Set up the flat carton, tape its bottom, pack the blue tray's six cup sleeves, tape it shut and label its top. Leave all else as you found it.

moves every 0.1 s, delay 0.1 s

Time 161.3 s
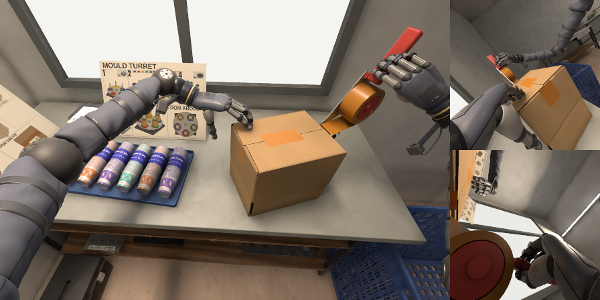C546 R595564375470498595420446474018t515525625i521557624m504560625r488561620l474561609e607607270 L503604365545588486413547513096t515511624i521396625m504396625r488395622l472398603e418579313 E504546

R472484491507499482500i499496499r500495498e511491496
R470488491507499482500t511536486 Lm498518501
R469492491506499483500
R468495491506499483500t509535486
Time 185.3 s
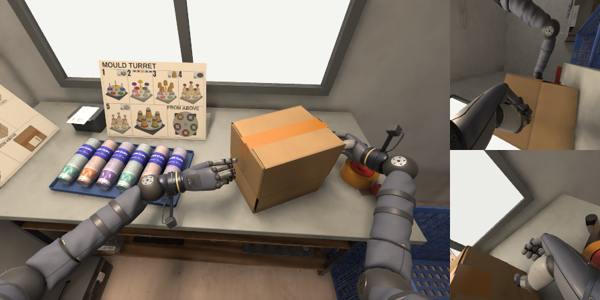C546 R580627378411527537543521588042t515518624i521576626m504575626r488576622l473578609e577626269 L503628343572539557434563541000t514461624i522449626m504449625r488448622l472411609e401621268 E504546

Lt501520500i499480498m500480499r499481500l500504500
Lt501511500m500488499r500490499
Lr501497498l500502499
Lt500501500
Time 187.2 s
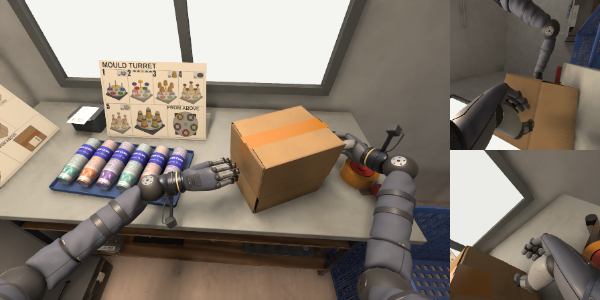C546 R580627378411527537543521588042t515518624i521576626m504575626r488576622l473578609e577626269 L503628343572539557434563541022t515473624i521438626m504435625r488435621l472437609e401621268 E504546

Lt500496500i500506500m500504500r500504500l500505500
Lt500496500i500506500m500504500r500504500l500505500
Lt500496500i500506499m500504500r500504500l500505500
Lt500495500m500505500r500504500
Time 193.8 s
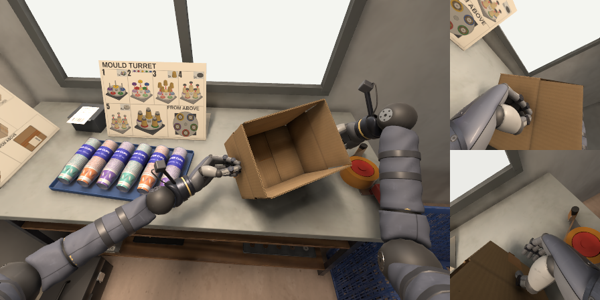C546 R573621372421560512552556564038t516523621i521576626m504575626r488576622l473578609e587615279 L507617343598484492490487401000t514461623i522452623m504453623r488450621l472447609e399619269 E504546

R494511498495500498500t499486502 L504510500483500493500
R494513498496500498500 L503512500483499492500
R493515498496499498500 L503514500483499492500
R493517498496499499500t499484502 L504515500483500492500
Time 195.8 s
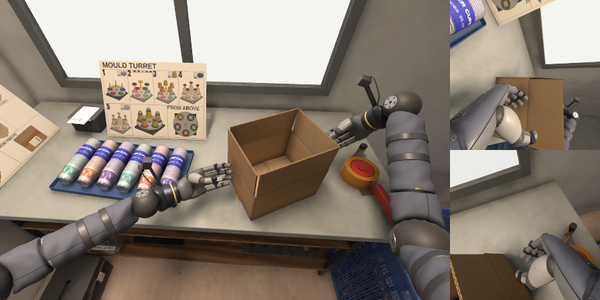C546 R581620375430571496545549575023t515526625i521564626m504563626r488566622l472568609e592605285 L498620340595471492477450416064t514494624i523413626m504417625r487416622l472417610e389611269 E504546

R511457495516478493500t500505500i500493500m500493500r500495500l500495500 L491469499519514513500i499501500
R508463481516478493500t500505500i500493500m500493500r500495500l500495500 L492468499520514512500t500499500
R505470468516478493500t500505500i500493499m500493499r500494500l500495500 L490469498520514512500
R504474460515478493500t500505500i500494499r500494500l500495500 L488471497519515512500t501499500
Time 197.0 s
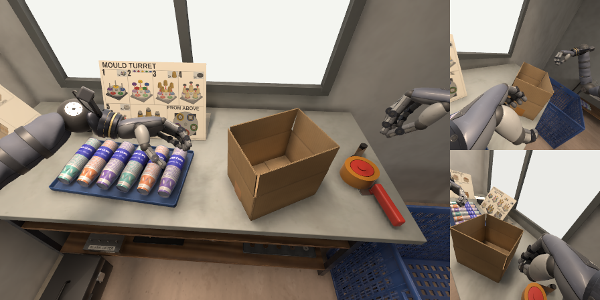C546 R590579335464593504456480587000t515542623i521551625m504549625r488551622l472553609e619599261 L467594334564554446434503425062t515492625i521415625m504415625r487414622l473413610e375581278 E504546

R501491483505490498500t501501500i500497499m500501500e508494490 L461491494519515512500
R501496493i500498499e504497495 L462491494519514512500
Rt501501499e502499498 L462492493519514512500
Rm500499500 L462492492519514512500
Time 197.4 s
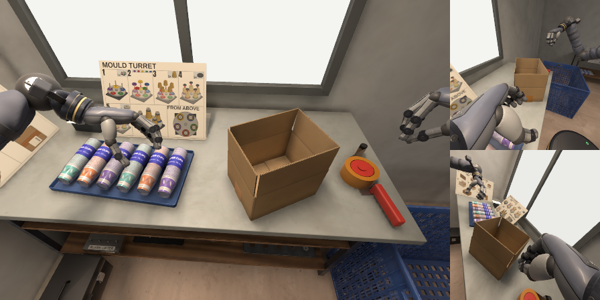C546 R591574327468594508442474577000t515542624i521551626m504550625r488551622l472553609e623596256 L448591332540579454418509443062t515492625i521415625m504415625r487414622l473413610e371574274 E504546

Rt500502499i500497499 L461492492519514512500
L461492492519514512500
L462493492519514512500
L462493492518514512500
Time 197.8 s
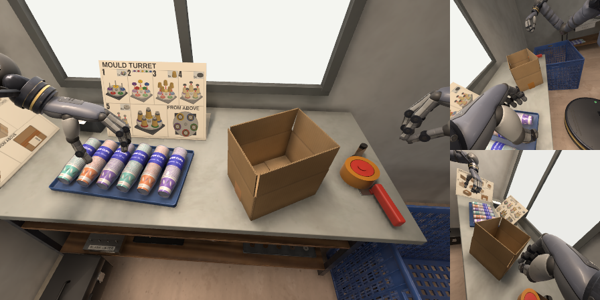C546 R591574327468594508442474577000t515541624i521551625m504549625r488551622l472553609e623596256 L430588329516595475407506464062t515492625i521415625m504415625r487414622l473413610e367568268 E504546

L467494493516512511500
L475496495512509508500
L485498497507506505500
hold
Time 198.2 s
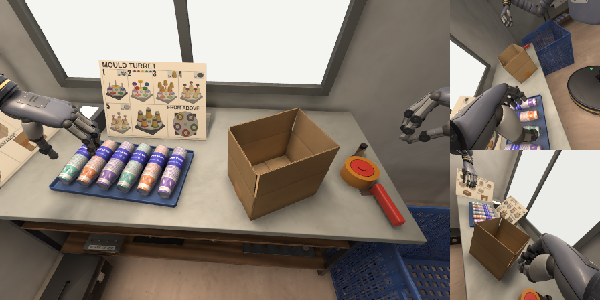C546 R591574327467594508442474577000t515541624i521551625m504549625r488551622l472553609e623596256 L415586327498600497402498482062t515492625i521415625m504415625r487414622l473413610e364563259 E504546

L499500500
hold
hold
B502500496
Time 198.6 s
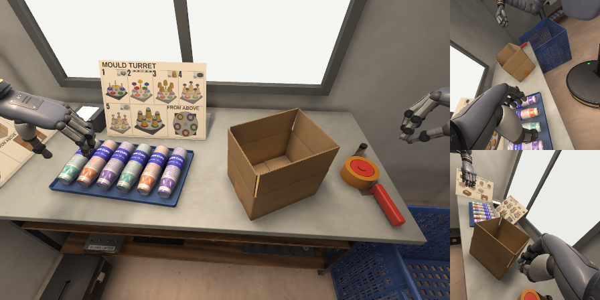C546 R591574327467594507442474577000t515541624i521551625m504549625r488551622l472553609e623596256 L413586327496600499401496484062t515492625i521415625m504415625r487414622l473413610e363562258 E504546

B506500483
L501500501 B512500465
L503500503 B517499449
R503502501t501503500i500497499 B521499440
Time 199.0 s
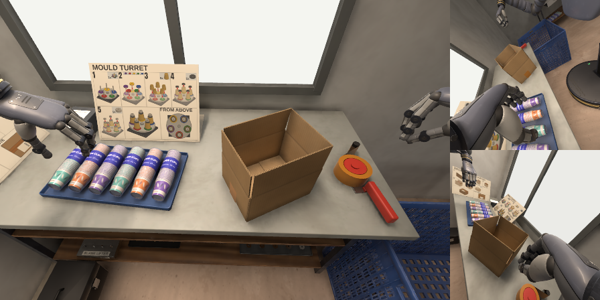C546 R591574327468594508442474577000t515541624i521551625m504549625r488551622l472553609e623596257 L414586327497600500401497484062t515492625i521415625m504415625r487414622l473413610e364562259 E504546

B522499438
B520499442
Ri499497499 B517499451
B512499467
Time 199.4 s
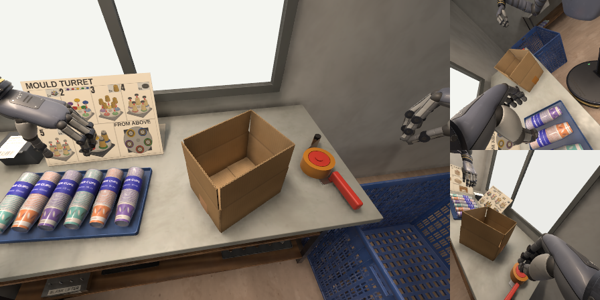C546 R591575326467594507442474578000t515541624i522551626m504549625r488551622l472553609e623596255 L414586327496600499401496484062t515492625i521415625m504415625r487414622l473413610e363562258 E504546

R499499500 L499500498 B505500485
R498499500 L498500497
hold
hold
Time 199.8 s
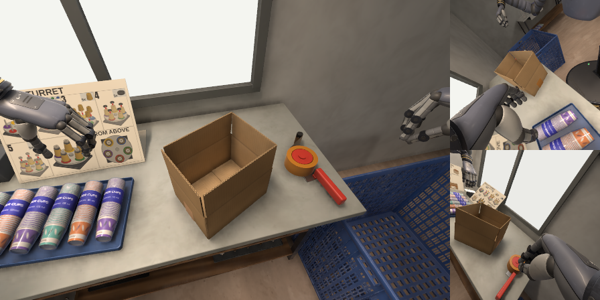C546 R591575326467594507442474578000t515541624i521551626m504549625r488551622l472553609e622596255 L414586327496600499401496484062t515492625i521415625m504415625r487414622l473413610e363562257 E504546

hold
Rt500503499i500497499
hold
hold
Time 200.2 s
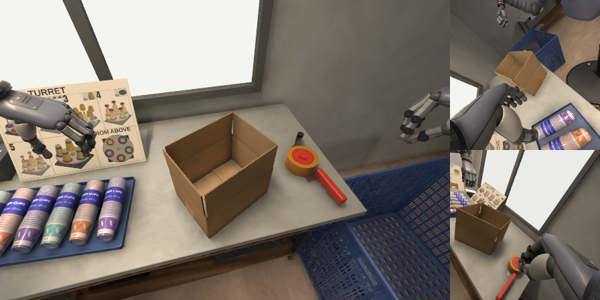C546 R591575327467594507442474578000t515541624i521551626m504549625r488551622l472553609e623596256 L413586327496600499401496484062t515492625i521415625m504415625r487414622l473413610e363562258 E504546

L500518500
L500538501
L500551502
L500555502500501500500
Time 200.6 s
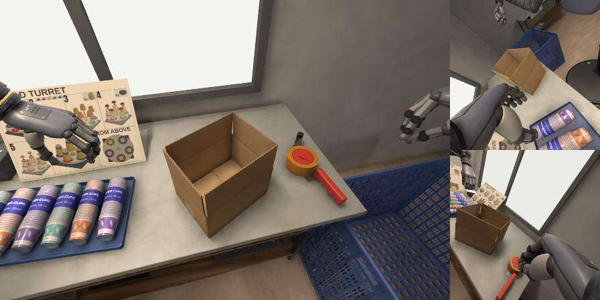C546 R591574327467594508442474577000t515542624i521551626m504549625r488551622l472553609e623596256 L414594327496600499401496484062t515492625i521415625m504415625r487414622l473413610e363563256 E504546

L500556501
L500553501
L501549501
L502544500501500500500
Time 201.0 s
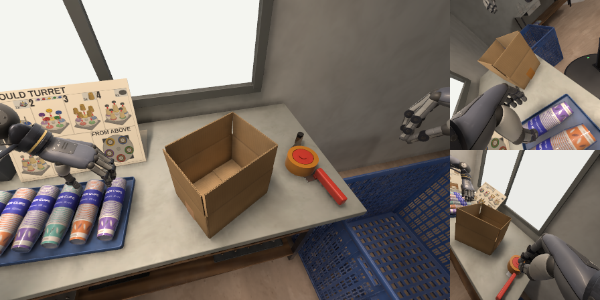C546 R591574327467594508442474577000t515542624i521551626m504549625r488551622l472553609e623596256 L414618328496600499401496485062t515492625i521415625m504415625r487414622l473413610e363566255 E504546

L502535500
L501525500
L500513500
L500504500
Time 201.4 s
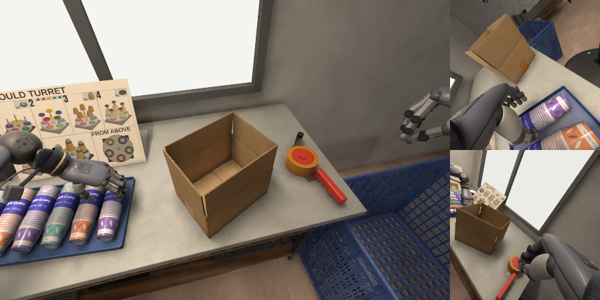C546 R591574327467594507442474577000t515542624i521551626m504549625r488551622l472553609e623596256 L414634328496600499401496485062t515492625i521415625m504415625r487414622l473413610e364570256 E504546

hold
hold
L500508499
L500517499
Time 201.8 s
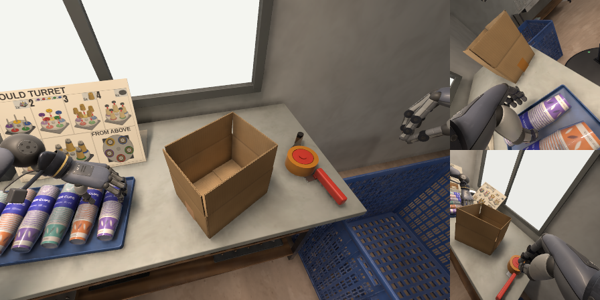C546 R591574327467594507442474577000t515542624i521551626m504549625r488551622l472553609e623596256 L414636328496600500401496485062t515492625i521415625m504415625r487414622l473413610e364571256 E504546

Rt501503499 L500520500
L500518500
L501515500
Rt500502499 L501511500
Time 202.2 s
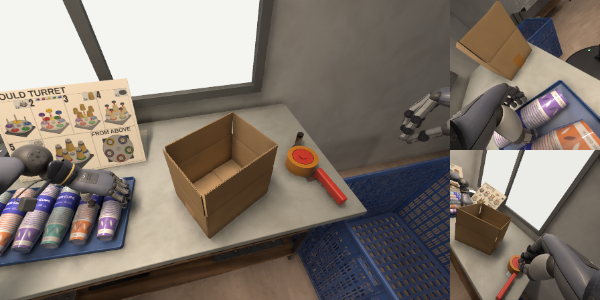C546 R591574327467594507442474577000t515542624i521551626m504549625r488551622l472553609e623596256 L414644328497600499401496485062t515492625i521415625m504415625r487414622l473413610e365574257 E504546

L500506500
L500502499
Rt501503499
hold
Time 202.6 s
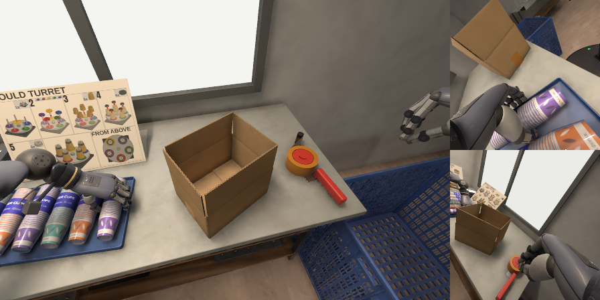C546 R591574327467594507442474577000t515541624i521551626m504549625r488551622l472553609e623596256 L414647328496600500401496485062t515492625i521415625m504415625r487414622l473413610e365575257 E504546

Lt500498499i500505500m500504500r500504500l500503500
L500500500t500490499i500513500m500512500r500512500l500511500
Lt500489499i500513500m500512500r500512500
Lt500488500i500511500m500511500r500511500l500509499
Lt500497500i500499500m500498500r501501500l500502499
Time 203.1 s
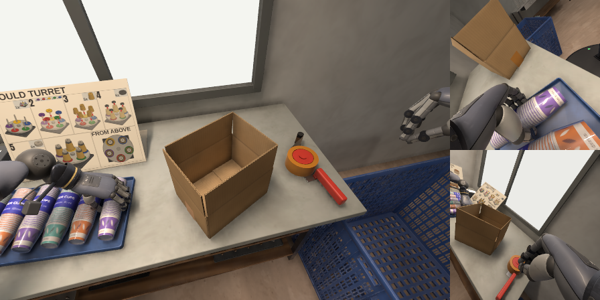C546 R591574327467594507442474577000t515541624i521551626m504549625r488551622l472553609e623596256 L414647328496600500401496485049t515488624i521423625m504423625r487423622l473422610e365575257 E504546

Lt500491499i500500499m500498499r501501499
Lt500486498i500502499
Lt500489499i500505500m500502500
Lt500489499i500508500m500505500r500501500l500502500
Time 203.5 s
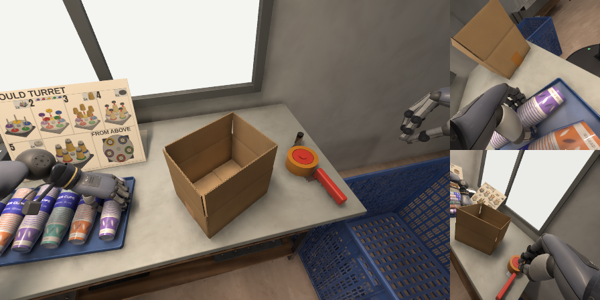C546 R591574327467594507442474577000t515541624i521551626m504549625r488551622l472553609e623596256 L414647328496600500401496485048t516485624i521423625m504422625r488424622l473425609e365575257 E504546

L500500500
L500501500t500489499i500508499m500505499r500502500l500503500
Lm500504499
L500499500
L500487500
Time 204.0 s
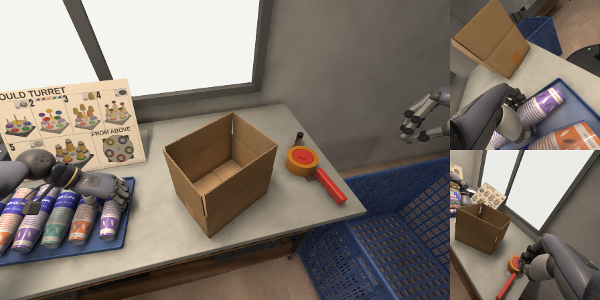C546 R591574327467594508442474577000t515541624i521551626m504549625r488551622l472553609e623596256 L414647328496600500401496485045t516484624i521424625m504424625r488424622l473427609e365575258 E504546

L500473501
L502464501499497500500
L506459501498492501500
L510452502496484502500
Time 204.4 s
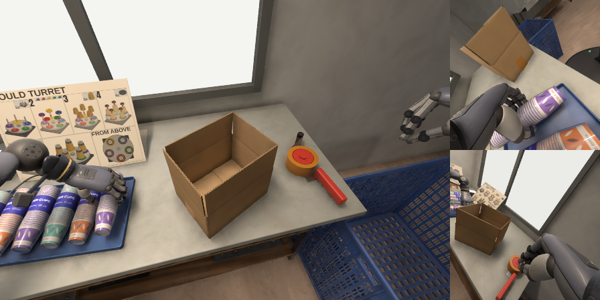C546 R591574327467594507442474577000t515541624i521551626m504549625r488551622l472553609e623596256 L415637328497600499401496483044t516484624i521425625m504424625r488424622l473428609e364571256 E504546

L513444503494477502500
L515441503494474502500
L517442504494473502500e501491508
L519447504493473502500
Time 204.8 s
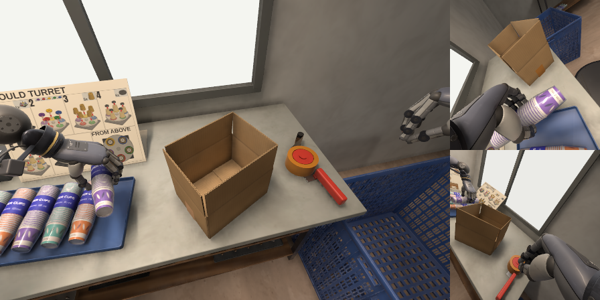C546 R591574327467594507442474577000t515541624i521551626m504549625r488551622l472553609e623596256 L420613329495599491411491455044t516484624i521425625m504424625r488424622l473428609e363566255 E504546

L523453505493474502500
L528461505493474502500
L532469506493473502500
L537478507493473502500
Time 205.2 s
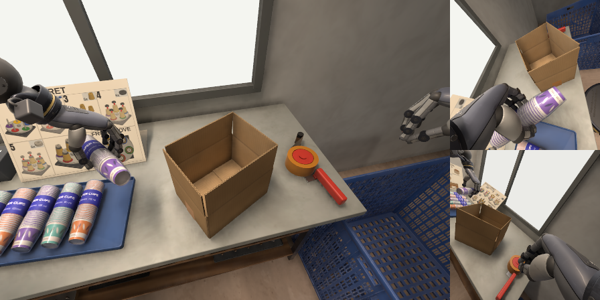C546 R591574327468594508442474577000t515541624i521551626m504549625r488551622l472553609e623596256 L430592330497598479436482425044t516484624i521425625m504424625r488424622l473428609e366566266 E504546

L542486507494473502500
L546493507494473502500
L548498508493473503500
L549499508493473503500t499489498e539489545
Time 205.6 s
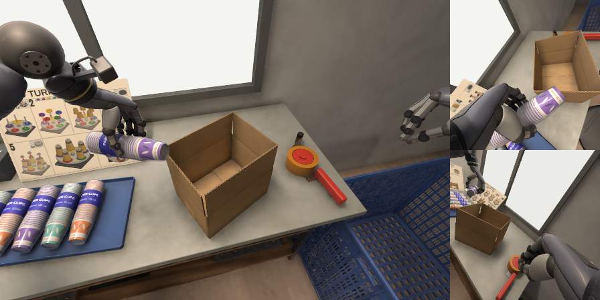C546 R591574327468594507442474577000t515541624i521551626m504549625r488551622l472553609e623596256 L448585333505595470472473408044t516484624i521425625m504424625r488424622l473428609e378568286 E504546

L550500508494474502500e537476538
L549499508494474502500e537468533
L548499507494473502500e541465529
L548499507494473502500e544463525
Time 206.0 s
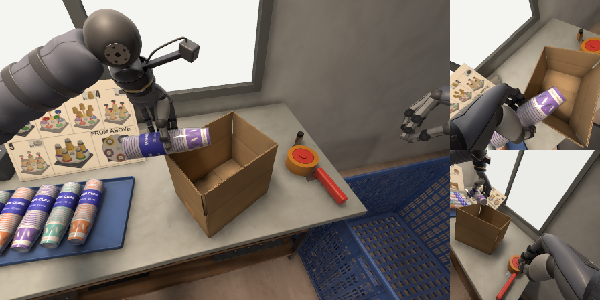C546 R591574327468594507442474578000t515541624i521551626m504549625r488551622l472553609e623596256 L471584336514592464511463408044t515484624i521425625m504424625r488424622l473428609e395558304 E504546

L548501507494473502500e546462520
L547507507494474502500e548474517
L544517507495477501500e546493515
L530536505496486500500e530514511
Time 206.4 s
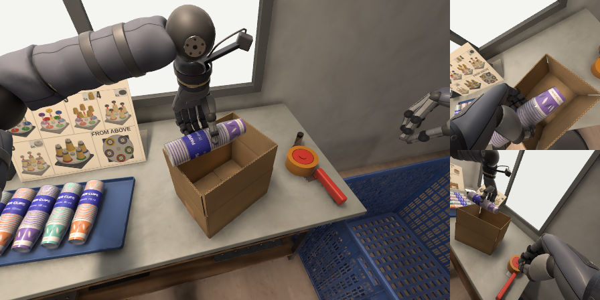C546 R591574327467594508442474577000t515541624i521551626m504549625r488551622l472553609e623596256 L492586339525590464547456424044t515484624i521425625m504424625r488424622l473428609e416544314 E504546

L515553502497495499500e511527506
L506559499498499498500
L504558497
L504556495500500499500
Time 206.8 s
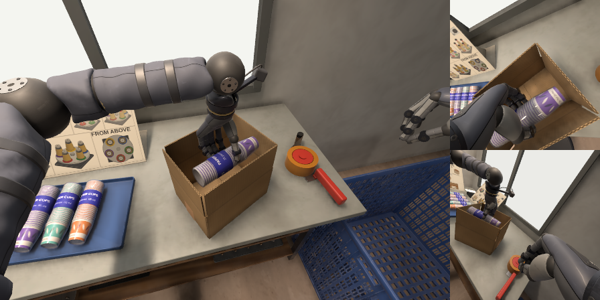C546 R591575327467594507442474577000t515541624i521551626m504549625r488551622l472553609e623596256 L502607341530588463557452433044t515484624i521425625m504424625r488424622l473428609e424554317 E504546

L504555495500500499500
L503553495499500499500
L502548496
L502536497t501489499
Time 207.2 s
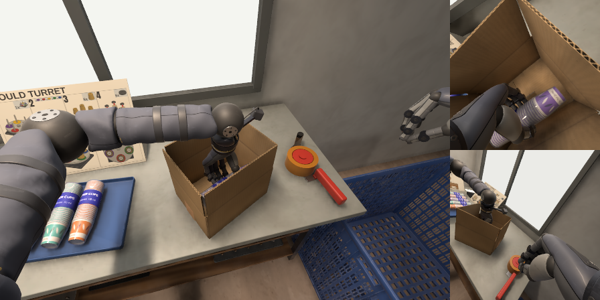C546 R591575327467594508442474577000t515541624i521551626m504549625r488551622l472553609e623596256 L503631339531587462556450434044t515484624i521425625m504424625r488424622l473428609e425568317 E504546

L502525497
L502519497
L502516497
L501509498
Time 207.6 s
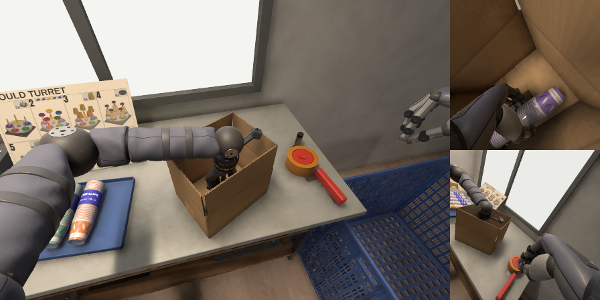C546 R591575327467594507442474577000t515541624i521551626m504549625r488551622l472553609e623596256 L504644337532587461556450434044t515484624i521425625m504424625r488424622l473428609e427575316 E504546

hold
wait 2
Lt500494500i500503500m500501500
L499501501t501500500i500499500m500499500r500499500
L498501501t500501500i500498500m500498500r500498500l500498500
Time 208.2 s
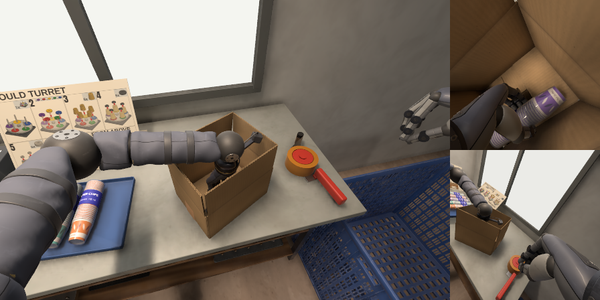C546 R591575327467594508442474577000t515541624i521551626m504549625r488551622l472553609e623596256 L505646337532587462556450433044t515484624i521425625m504425625r488425622l473428609e428576316 E504546

L498499501t500502500i500497500m500497500r500497500l500497500
L498493502t500503500i500496500m500496500r500496500l500495500
L497487503t500507500i500492500m500492500r500491500l500488500
L497483503t500505500l500488500
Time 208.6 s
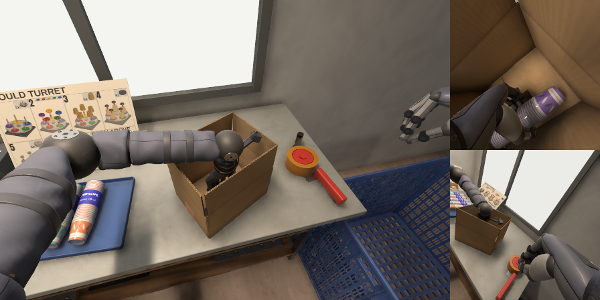C546 R591575327467594507442474577000t515541624i521551626m504549625r488551622l472553609e623596256 L504645337532587462556450434051t515487625i521422625m504421625r488422622l473425609e427576315 E504546

L498480503l501494500
L498468503
L497455503l500499500e495475503
L497444503501500501500t500499500e495467503
